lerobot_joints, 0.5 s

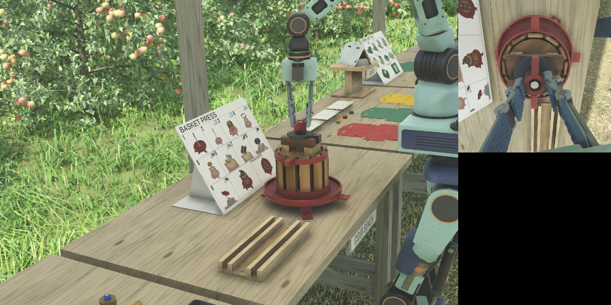R joints -66 17 -37 116 13 51 96, 372 228 1064, 0 0 -100, -96 -28 0, 32. Torso joints 425. Base. Camera -308 1741 1509, 50 -81 -31, -86 -51 -6
{"j1.pos": -65.7, "j2.pos": 16.7, "j3.pos": -36.8, "j4.pos": 115.9, "j5.pos": 12.8, "j6.pos": 51.3, "j7.pos": 96.0, "grip.pos": 23, "t1.pos": 424.7, "forward.pos": 0.0, "left.pos": 0.0, "turn_left.pos": 0.0}

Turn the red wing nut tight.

{"j1.pos": -65.5, "j2.pos": 16.6, "j3.pos": -36.9, "j4.pos": 116.0, "j5.pos": 13.3, "j6.pos": 51.1, "j7.pos": 96.3, "grip.pos": 42, "t1.pos": 424.8, "forward.pos": 0.0, "left.pos": 0.1, "turn_left.pos": 0.0}
